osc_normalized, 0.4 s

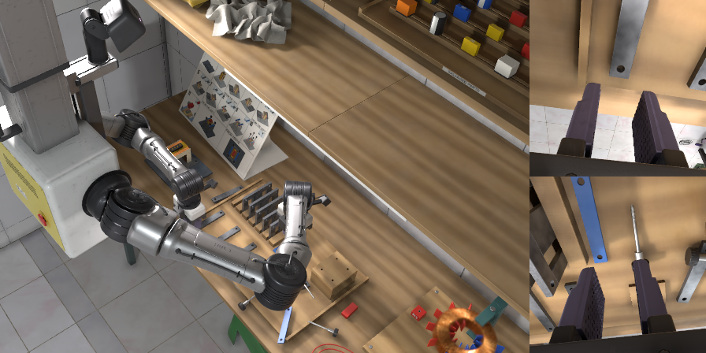R 476 -355 112, 0 0 -100, -6 -100 0, 29. L 302 -96 58, 0 0 -100, -6 -100 0, 31. Base. Camera -344 -1048 1544, 47 47 -74, 73 -68 3

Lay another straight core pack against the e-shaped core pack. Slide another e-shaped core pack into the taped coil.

[0.099, 0.176, -0.002, 0.000, 0.000, 0.000, 0.39, 0.028, -0.001, -0.113, 0.000, 0.000, 0.000, 0.34, 0.000, 0.000, 0.000]
